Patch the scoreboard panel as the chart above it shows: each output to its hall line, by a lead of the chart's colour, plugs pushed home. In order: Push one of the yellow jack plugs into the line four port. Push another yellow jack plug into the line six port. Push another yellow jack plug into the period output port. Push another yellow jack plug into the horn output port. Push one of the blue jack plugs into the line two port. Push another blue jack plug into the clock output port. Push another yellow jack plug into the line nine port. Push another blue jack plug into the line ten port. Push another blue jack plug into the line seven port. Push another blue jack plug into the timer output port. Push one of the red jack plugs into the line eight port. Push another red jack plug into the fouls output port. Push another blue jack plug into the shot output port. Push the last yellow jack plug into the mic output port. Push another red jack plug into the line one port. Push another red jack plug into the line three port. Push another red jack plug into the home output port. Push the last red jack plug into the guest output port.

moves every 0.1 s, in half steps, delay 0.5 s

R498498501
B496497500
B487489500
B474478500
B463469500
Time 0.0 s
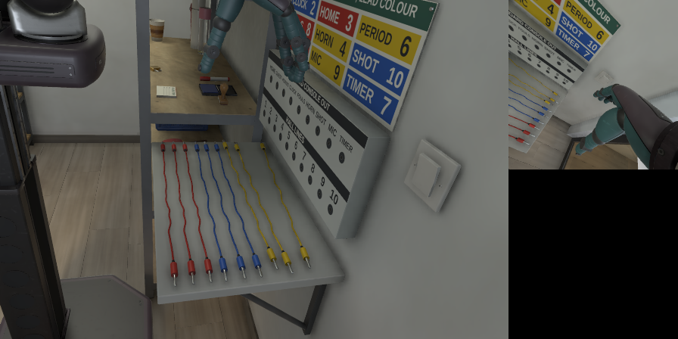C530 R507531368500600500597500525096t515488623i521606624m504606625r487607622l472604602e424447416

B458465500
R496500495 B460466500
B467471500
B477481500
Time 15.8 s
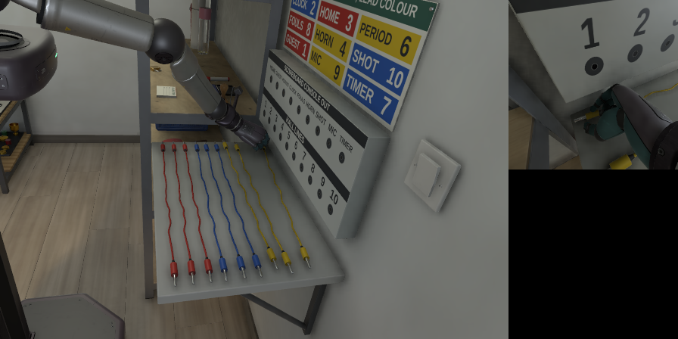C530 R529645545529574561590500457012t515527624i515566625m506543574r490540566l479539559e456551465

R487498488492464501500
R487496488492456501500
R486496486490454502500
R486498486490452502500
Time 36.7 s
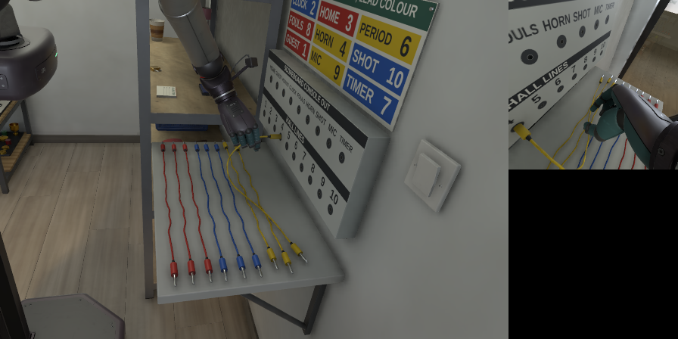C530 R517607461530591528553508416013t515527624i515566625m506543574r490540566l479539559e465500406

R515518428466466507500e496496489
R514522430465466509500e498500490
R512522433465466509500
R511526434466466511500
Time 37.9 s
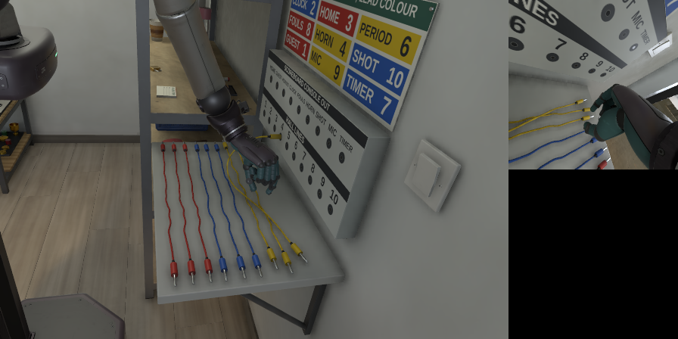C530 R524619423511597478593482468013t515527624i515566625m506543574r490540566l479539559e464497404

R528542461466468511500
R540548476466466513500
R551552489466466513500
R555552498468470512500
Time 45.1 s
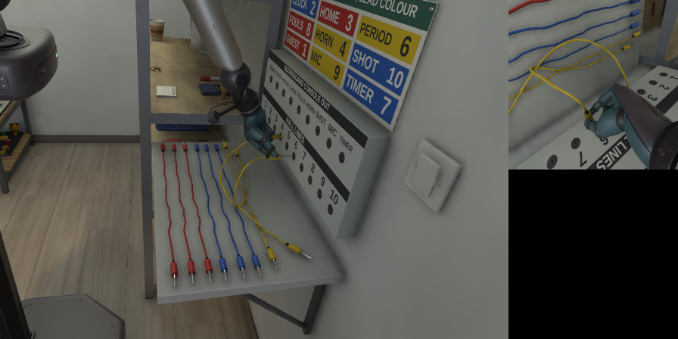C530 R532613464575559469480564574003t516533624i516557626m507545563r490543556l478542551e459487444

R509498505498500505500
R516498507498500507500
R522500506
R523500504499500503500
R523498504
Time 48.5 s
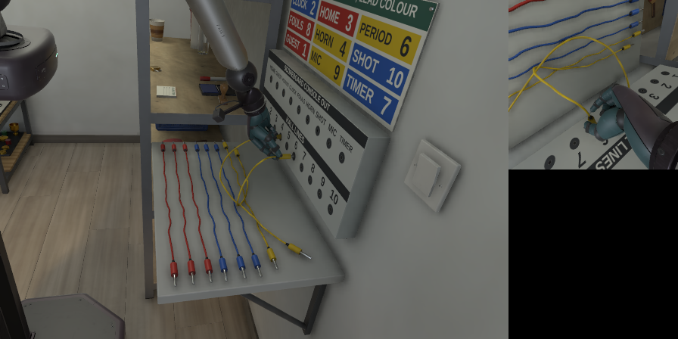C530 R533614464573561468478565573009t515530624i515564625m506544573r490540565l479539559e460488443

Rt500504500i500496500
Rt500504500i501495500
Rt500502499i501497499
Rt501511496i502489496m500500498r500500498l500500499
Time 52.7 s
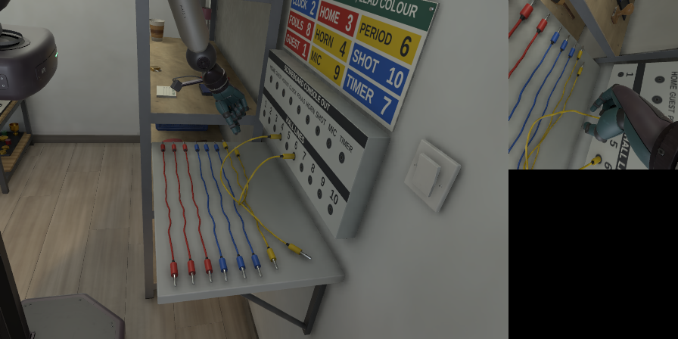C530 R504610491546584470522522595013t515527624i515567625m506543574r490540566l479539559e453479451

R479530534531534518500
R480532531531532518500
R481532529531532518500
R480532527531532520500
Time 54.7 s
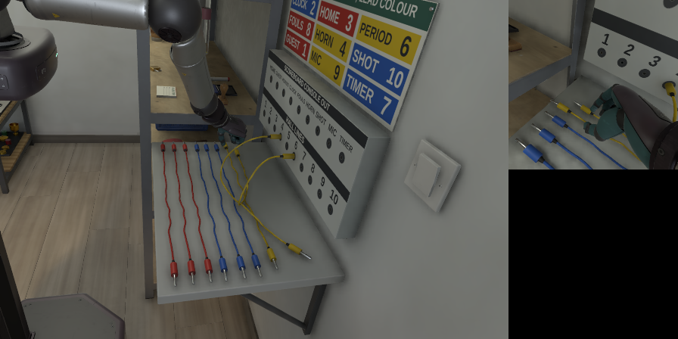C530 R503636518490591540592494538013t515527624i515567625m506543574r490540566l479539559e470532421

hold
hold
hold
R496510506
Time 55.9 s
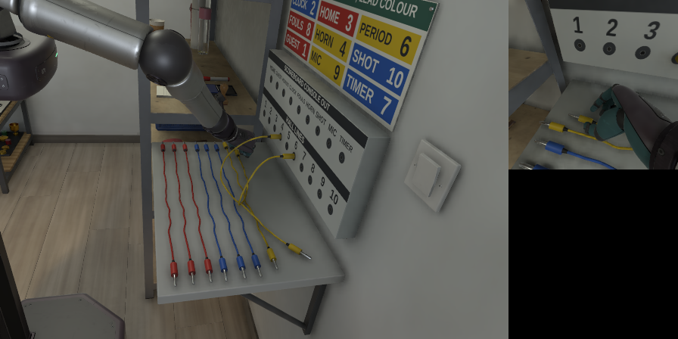C530 R509644523488582556598500522013t515527624i515567625m506543574r490540566l479539559e467548421

Rt499500500
hold
hold
R497502499t499505500i500495500
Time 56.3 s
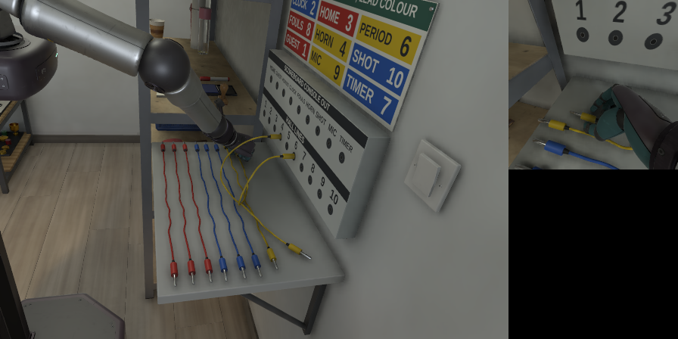C530 R509647524488582556598500522013t516527624i515567625m506543574r490540566l479539559e466551422

hold
Rt499505500i501495500
R497504499t499505500i501494500
Rt499505500
Rt498505500i500495500
Rt499507498i501493498
Rt500519492i503481492m500500498r500501498l500500498
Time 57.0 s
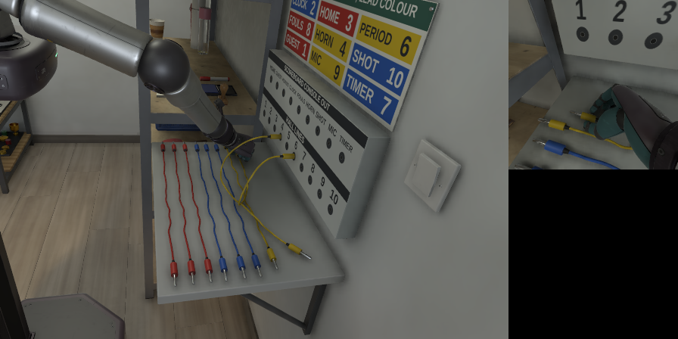C530 R509647524488582556598500522007t516531625i515563626m506543574r490540566l479539559e466551422

Rt502531485i506471485m500500497r500500497
R497500499500500500500t502534484i506470484m500500497r500500497l501500497
R497484497501500502500t502534484m500500497r500500497
R494464496501502504500i506470484m500500497r500500497l501501498
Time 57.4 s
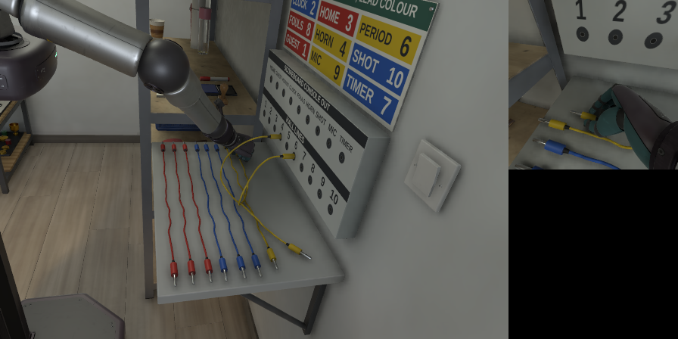C530 R509647524488582556598500522003t517533625i516559626m506543574r490540566l479539559e466551422

R491438493501508508500t502530486i505473486m500500497r500500497l500500498e515440490
R484424487503514514500t501523491i503480491m500500497r500500497l500500498e517422483
R474418478504522520500t501516495i502487495m500500497l500500498e515414479
R465420471506528526500i497486494m500500497r500501497l500501498e511414474
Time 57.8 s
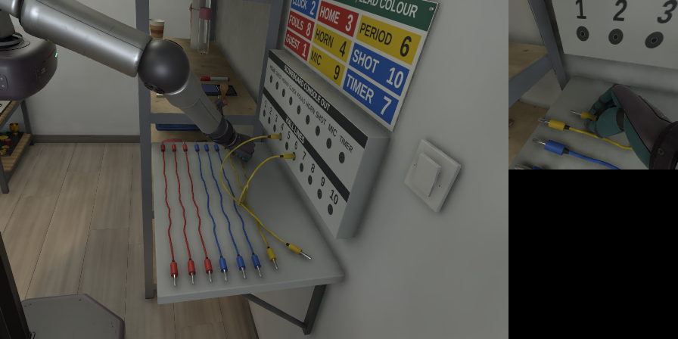C530 R509647524487582556598500522001t517534624i516557625m506543570r490540563l479539556e467551422

R454426464507534529500t503509497i496492497m500500497l500501498
R445434459507536529500t505513495i500486494m500501498r500501498l500501498
R443440458507538529500t504498503i499503503m500500510r500500508l500498507
R445442459507538529500i497503503
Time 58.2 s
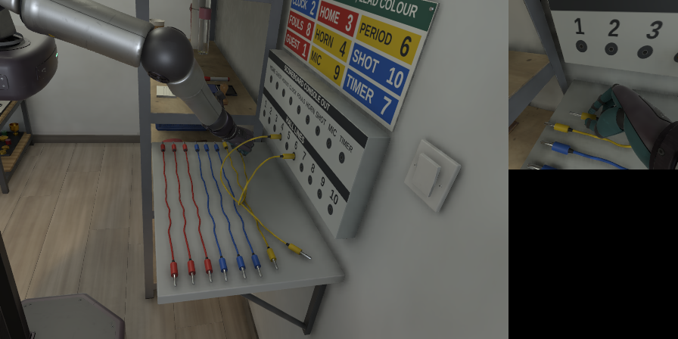C530 R508638523486581558598505517000t514540622i524551624m506543567r490540560l479540554e469540419

R456438459507540529500t503499502i495502501
R470438462508540525500t503507498i499492497m500501501
R485454472505528517500t504519493i503480492m500500497r500500497l501501498
R492474486t502503500i500501500
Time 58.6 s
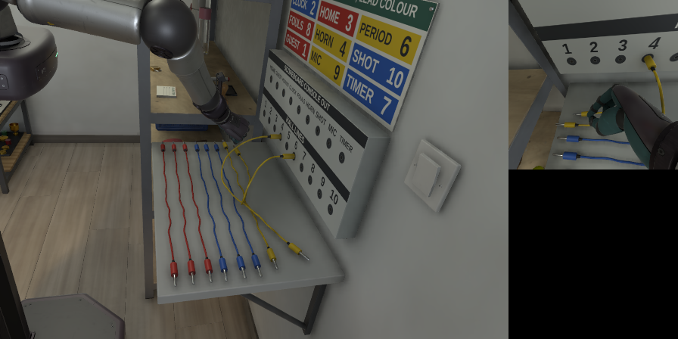C530 R500626517485576564598521498000t512544621i521548623m506544564r490541557l478541552e470528412

Rt502503500r500500498
Rt502503499i500503501m500500501r500500501l500500501
R498498501500500500500r500500502
Rm500500502r500500502l500500502
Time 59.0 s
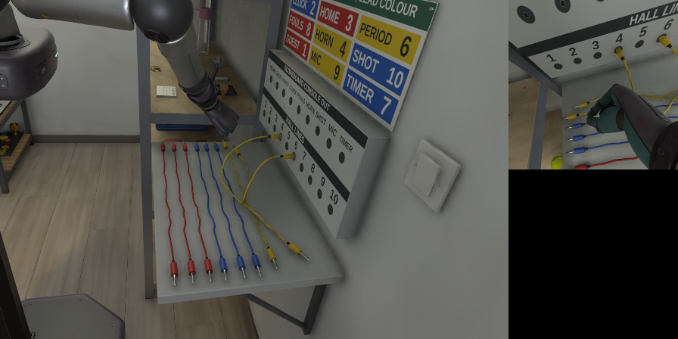C530 R494615511490571570590536477000t513540625i517549625m506544574r490541565l478539559e468521406

Rt502506498i501497499m500500501
Rt502507498i501496498m500500498r500500499l500500499
Rt501506499i500497499r500500497l500500497
Rt501502499i499501500r500500498l500500498
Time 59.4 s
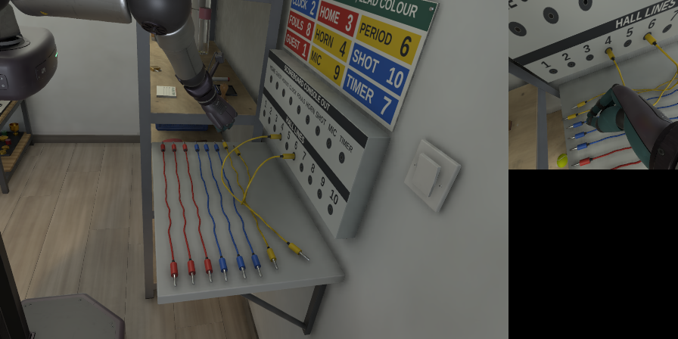C530 R493613510490570571589539474000t513539625i517551625m506543572r490541564l479539558e468520405

Rt501502499i499503500m500500501r500500501l500500501
Ri500502500m500500502
Rt502504499i501501500m500500502r500500502
hold
Ri500501500
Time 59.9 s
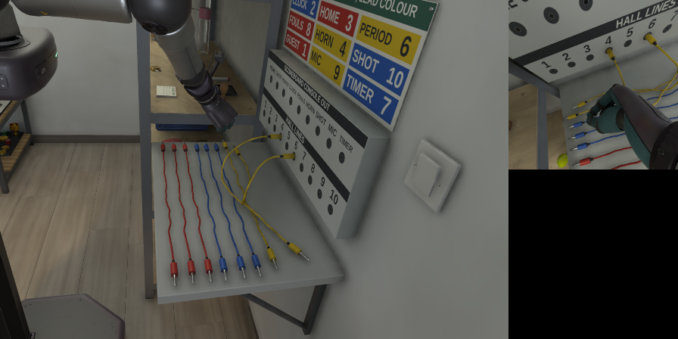C530 R493613510490570570588539474000t513540625i517550625m506543571r490541563l479539557e468520406

Rt501503499
hold
Ri500502500
Rt501504499
Ri500501500
hold
Ri500502500
hold
hold
hold
Rt501503499
hold
hold
Rt501504499
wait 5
Rt501503499
hold
hold
Rt501504499
Rm500500499r500500499
hold
hold
hold
hold
Rt501503499
hold
hold
Ri500502500
Rt501504499i500502500l501500499
Ri500502500
Ri500502500
Ri500502500
hold
Rt501503499
hold
hold
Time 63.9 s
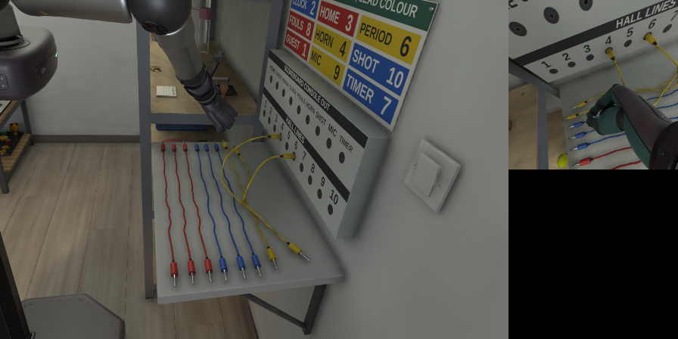C530 R493613510490570570588539474000t513539624i519550625m506543571r490540563l479539557e468520406

Ri500502500
Rt501504499i500502500m500500499
Ri500502500r500500499
Ri500502500
Ri500502500
Ri500502500
Ri500502500
Ri500502500
Rt501503499i500502500
hold
hold
Ri500502500
Ri500502500
Ri500502500
Ri500502500l500500499
Ri500502500
Ri500502500m500500499
Ri500502500
Ri500502500
Ri500502500
Ri500502500
Ri500502500
Ri500502500
Ri500502500
Ri500502500
Ri500502500
Ri500502500
Ri500502500
Ri500502500
Ri500502500
Ri500502500
Ri500502500
Ri500502500
Ri500502500
Ri500502500
Ri500502500
Ri500502500
Ri500502500
Ri500502500
Ri500502500
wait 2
R500512506500494494500
R504528516499486487500t501500499i500505501m500500501l500500501
R508546525498476479500t500491500i499513502m500500503r500500502l500500502
R513556527499470475500t500486500i499520502m500500504
R517560528498464473500t500487500i498518500l500500502
R521560526496462474500t501493500i498510498r500500502
R529556525494460474500t501498500
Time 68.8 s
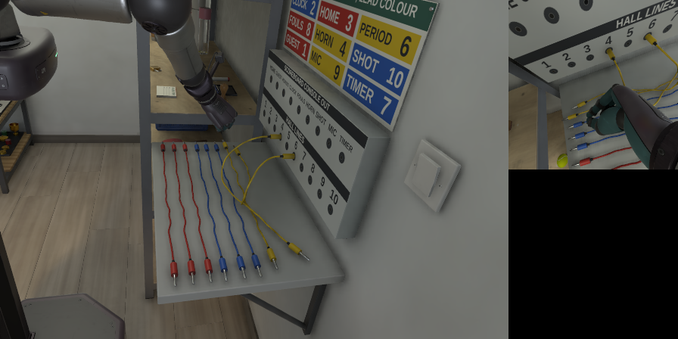C530 R494614511490570570590537475000t513539624i519549625m506543570r491540563l479539557e469521406

R537552524494458474500t501501500i499500499
R544548526493458477500i499499500
R549544522493458477500
R547538522494462479500
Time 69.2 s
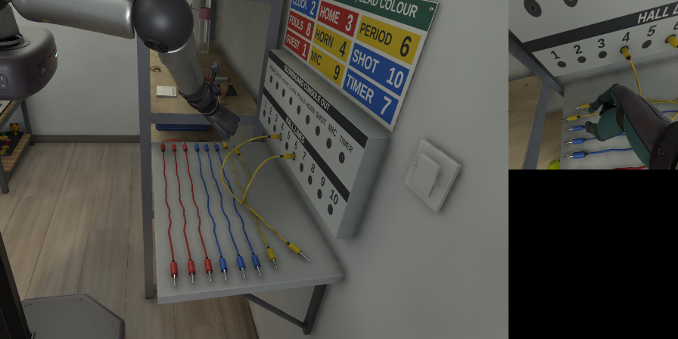C530 R496624516488573568597524492014t514526624i517567626m506543574r491540565l479539559e469531410

R543534517495466481500t500501500
R531526514495474487500
R523518508496482491500
hold
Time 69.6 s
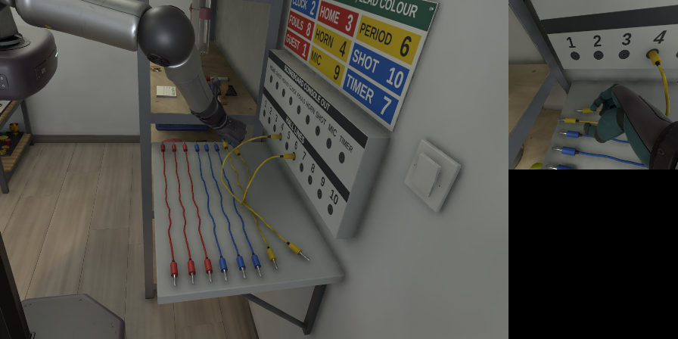C530 R502633520482577561598510515015t515526624i516568626m506543574r491540566l479539560e469536416

R504502500
hold
hold
R496510506
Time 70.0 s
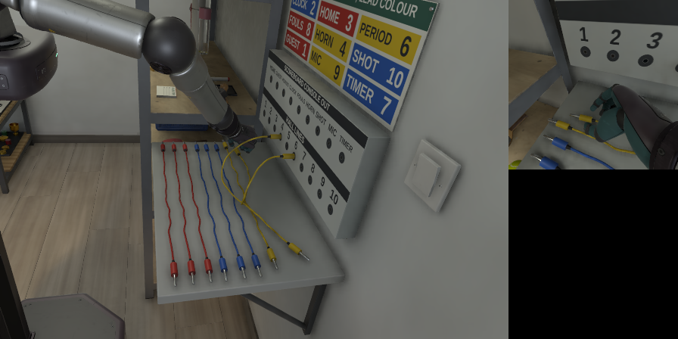C530 R510639523479581554594501535014t515527624i516568626m506543574r491540566l479539560e469541421

R494522513
R491532516
R492534514
R495528509
R497520503
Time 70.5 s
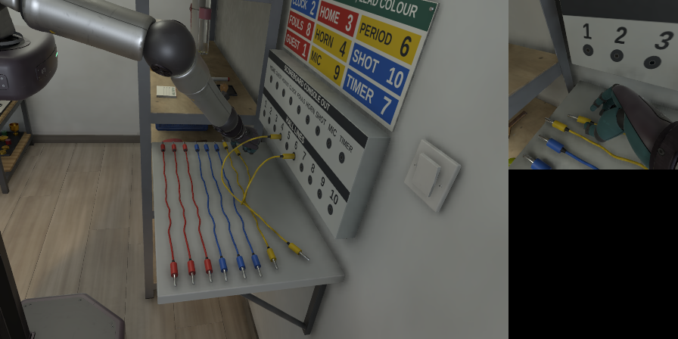C530 R510640523479582554593500536014t515527624i516568626m506543574r491540566l479539560e469542422

R498512501
hold
Rt500501500i499498499
Rt501510498i501489497m500500498r499500498l500500499
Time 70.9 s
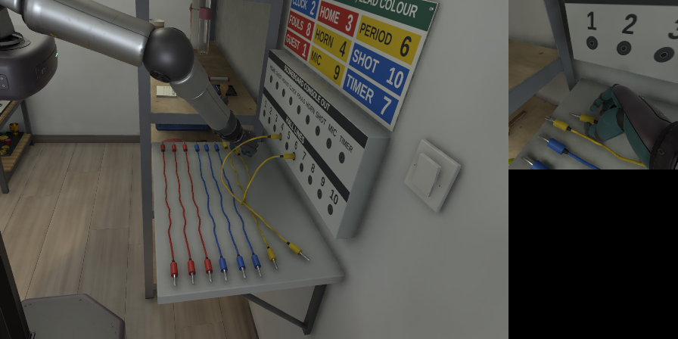C530 R509645526479582553593501536014t515527624i516568626m506543574r491540566l479539560e467548425

Rt501518495i502481494m500500497r500500497l500500497
Rt502522493i504478492m500500497r500500497l501500497
Ri503484494m500500497r500500497
R497500499t501513496i502488496m500500497r500500497l501501498
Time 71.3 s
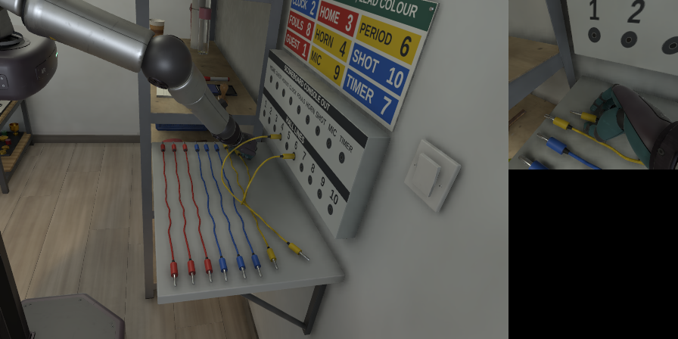C530 R509647526479582554593500536014t515527624i516567626m506543574r491540566l479539560e467549425

Rt500508498i500493498m500500497r500500497l500500498
Rm500500497r500500497l500500498
Rt501511496i501489496m500500497r500500497l500500498
Rt501515495i502486494m500500497l500501498
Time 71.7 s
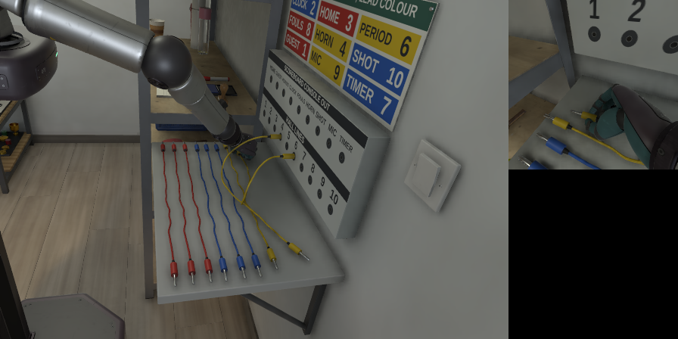C530 R509648526479582554593500536001t516534623i517558623m507543571r490540563l479539557e467550425

Rt502518493i503483492m500500497r500501498l500501498
Rt502520492i503480491l500501498
Rt502524490i503478490m500501498r499501498
Rt502525489i503477489r499501499l500501499
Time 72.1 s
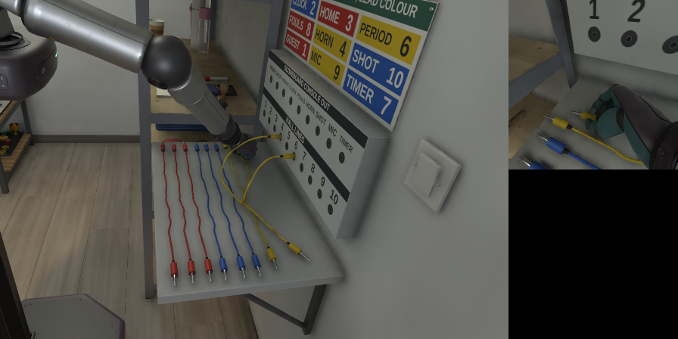C530 R509647526479582554593500536002t516534623i517558624m507544567r490540559l479540554e467550425

R497492497t503527488i505474487m500501499
R496476495r500502499
R493452494500502506500t503524490i504476489
R487430490500504511500t502517494i503484494m500501499l500500499
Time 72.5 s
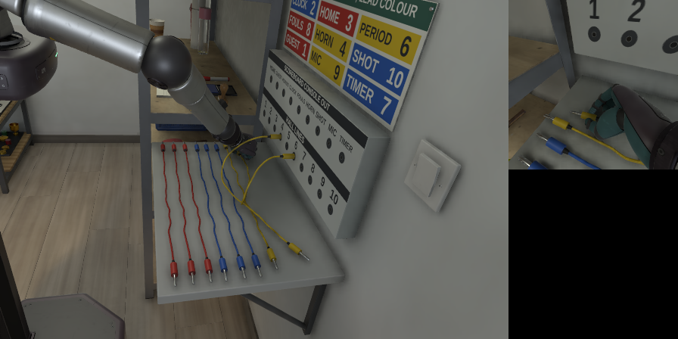C530 R509647526479582554593500536001t516535623i516558623m507544564r490541557l478541552e467550425

R478420483499508520500t501510497i501490497r500501499
R468418474500512528500i502490497
R459420467500518534500t502512496i502487495
R450426459502520538500t502516495i503484494
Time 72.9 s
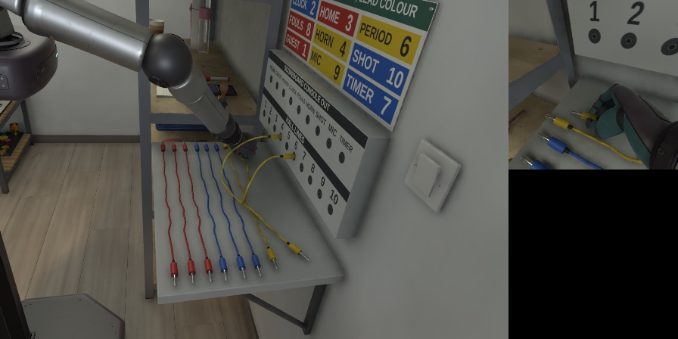C530 R509645526479582554593501536001t516535623i516557624m507545563r490543556l478542551e468546425

R446430456503524540500t503519493i503481492
R448434456503524540500t503522491i504478490
R458434458503526540500t503525489i504476488
R471434464505528539500t504528487i506473486
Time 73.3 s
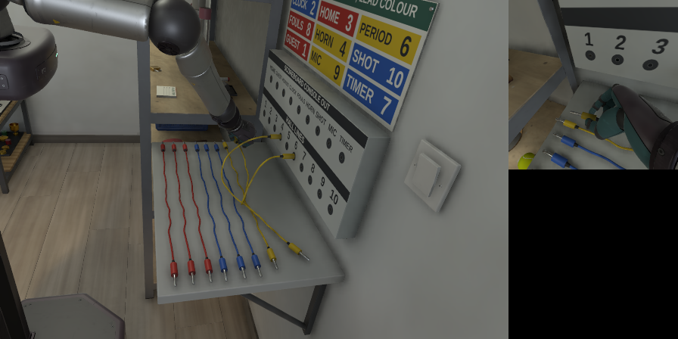C530 R503630522470577556595516528002t516534623i517558624m507546562r490543555l478542550e470527425

R488434468506530536500
R504434473506534532500t504529487i506472486
R514432475507536529500t503522491i504478490
R521434477506538528500t502514496i503485495
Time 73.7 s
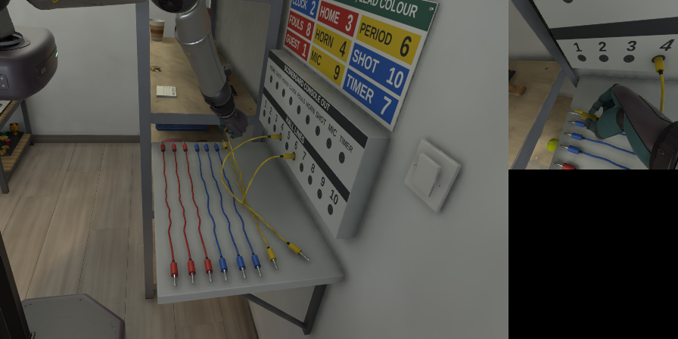C530 R496620516463569562592535516001t516535623i516557624m507546562r490543555l478542550e469509423

R522436479508538527500t502511497i502487496
R522440480508538525500
R521442481507540523500t502513496
R521444481506540521500e467440530
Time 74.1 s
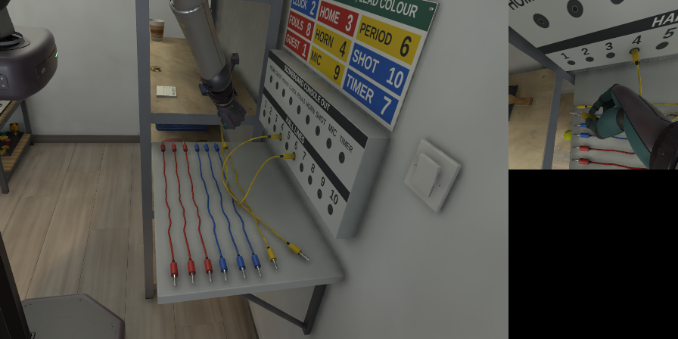C530 R495608512463560571585552501001t516536623i516557624m507546562r490543555l478542550e465495424

R517446483505542519500e465442531
R515448483507542519500e464446529
R515450483507542519500e463450532
R515452483507542519500
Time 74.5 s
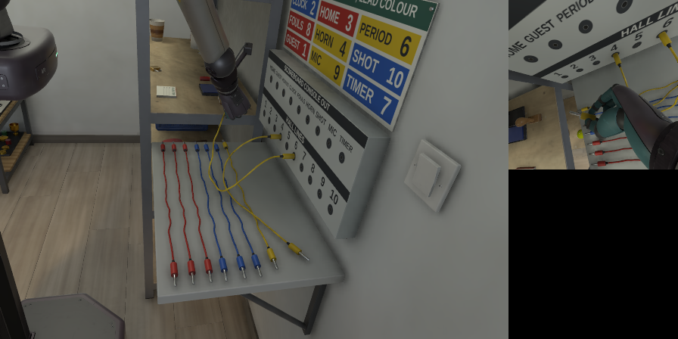C530 R500598509472551581575565485002t516534624i516557625m507546562r490543555l478542550e461484427

R516454485507544517500
R518458485507544517500
R520466486506544515500
R528476485504544516500
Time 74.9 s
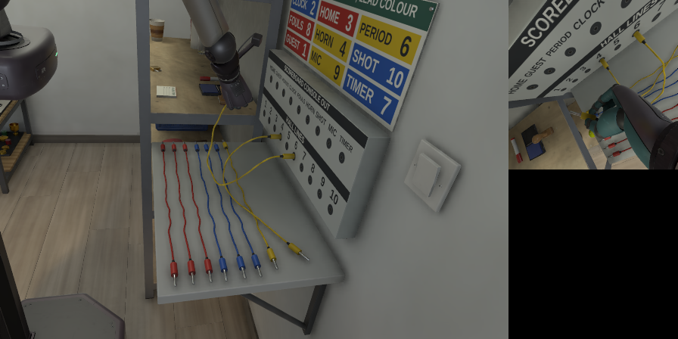C530 R504588506490545589559574469002t516534624i516557625m507546562r490543555l478542550e455474431

R535488486504544516500
R545498484506544515500
R548506486506542515500
R548508486505538513500
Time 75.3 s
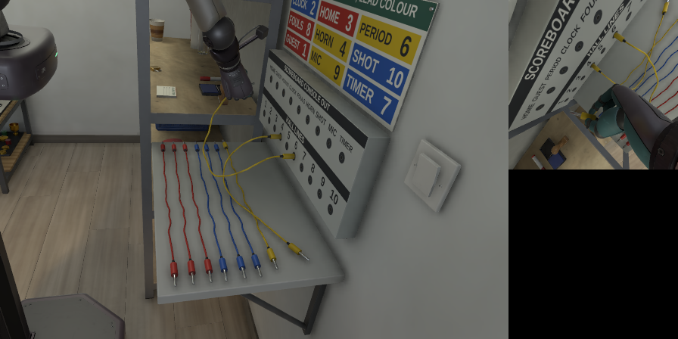C530 R507582504506542591544580460002t516534624i516557625m507546562r490543555l478542550e448467438

R539508489504532509500
R529506491503524507500
R516504492501516504500
hold
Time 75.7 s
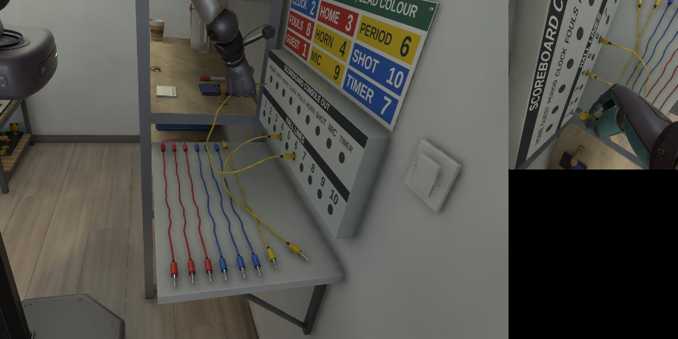C530 R515581502525541588526585453002t516534624i516557625m507546562r490543555l478542550e444466448

hold
hold
hold
hold
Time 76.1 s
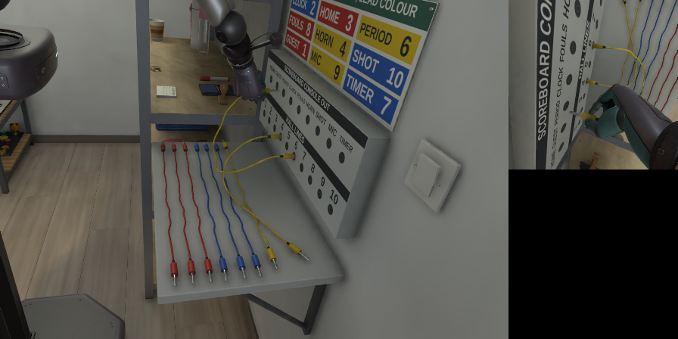C530 R522582501537541584514586452002t516534624i516557625m507546562r490543555l478542550e443469455

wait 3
R502500495500500504500
R506500493499500509500
R513500495
R516500496498502507500
R514498499
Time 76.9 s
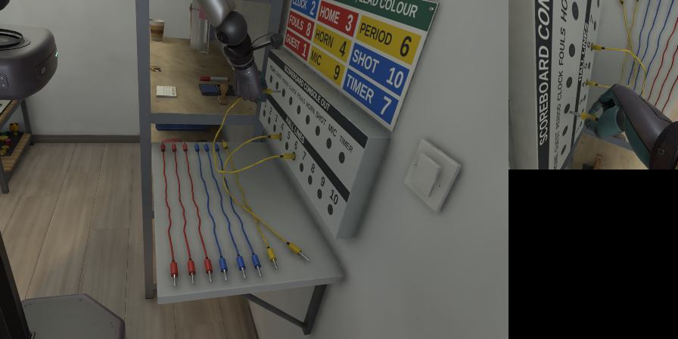C530 R522582501538541583513586451002t516534624i516557625m507546562r490543555l478542550e443469455

R513498499
hold
hold
hold
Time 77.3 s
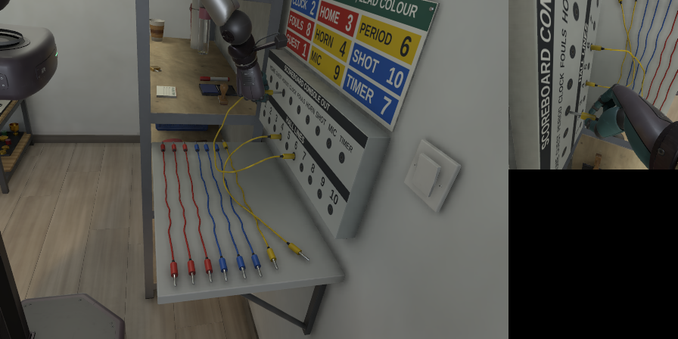C530 R524583500536543583509587451002t516534624i516557625m507546562r490543555l478542550e443470459

hold
hold
hold
R504498500
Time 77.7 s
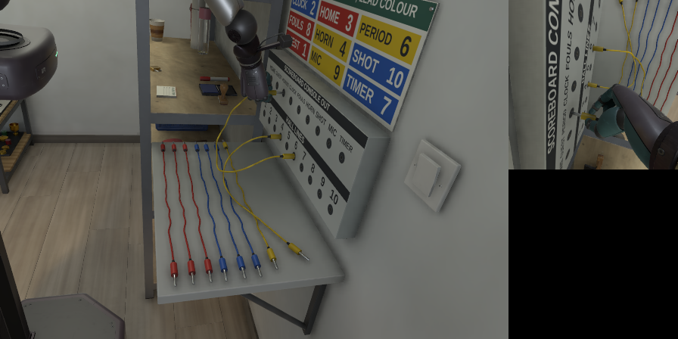C530 R526583500536544582508586450002t516534624i516557625m507546562r490543555l478542550e443472460

R510498503
R517498504
R519496503
R520496501t505516494i503484493l501500501
R518496502t506519493i503481491m500499501
Rt503514495i502487494r500500501
R504498505t500507497i501493497m500499502r500499502l500500501
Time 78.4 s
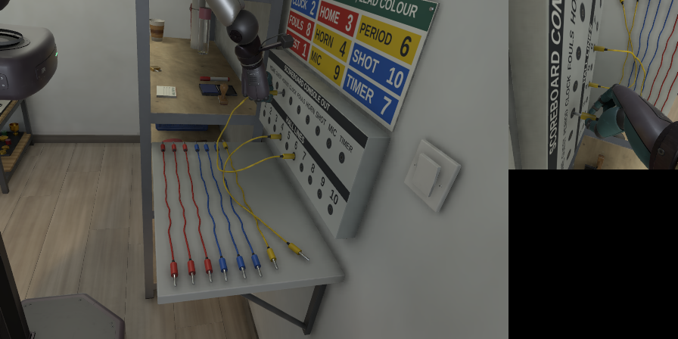C530 R527583501536544582508586450002t515534624i516557625m507546562r490543555l478542550e443473461

Rt500505498i501496498m500500503r500499503l500499502
Rt500499500i500501500m500499504r500498503l501499503
Rm500499504r500499503l501499503
Rm500499504r500499503l501499503
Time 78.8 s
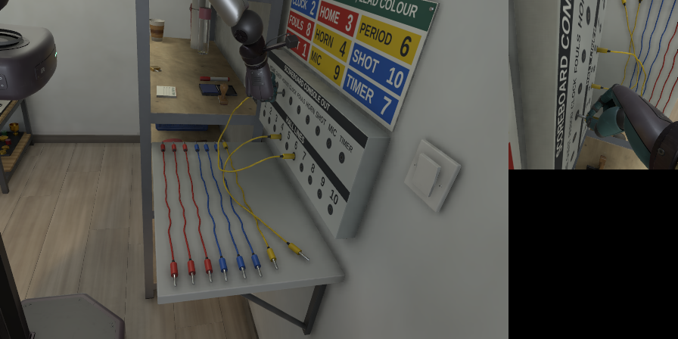C530 R529582500536544582508586450000t516539622i517553623m507545563r490544556l478542551e444474461

R498500501t500498501i500501501
R499498496t499494502i499505502m499500502r500500502l500499502
R500498494t499490502i498510502m499499503r500500502l500499503
Rt499490501i498511501m500499504l500499503
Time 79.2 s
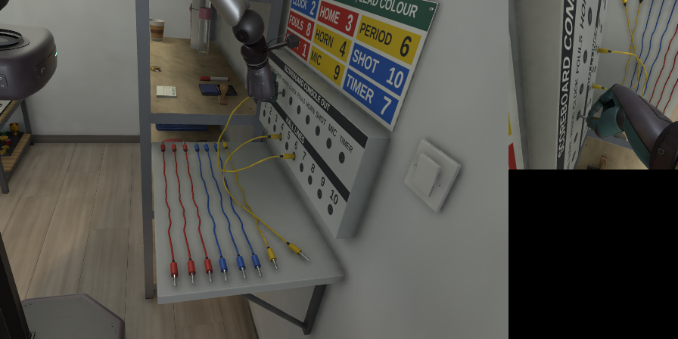C530 R530582501536544582508586450000t516539622i517554623m507543567r490542560l479541554e444474462

Rt500493501m500500502r500500502l500500502
Rm500501502r500500502l500500502
hold
Rr500499501
